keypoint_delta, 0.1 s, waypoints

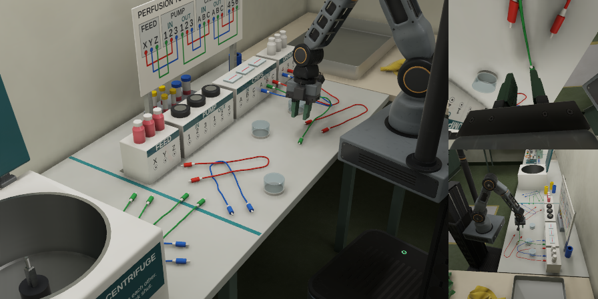R 225 825 1543, -9 98 -17, 89 0 -45, 27. Base. Camera 903, -1 53 85, 100 2 0

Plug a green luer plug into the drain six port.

R502503484501499494504499501 B500500500
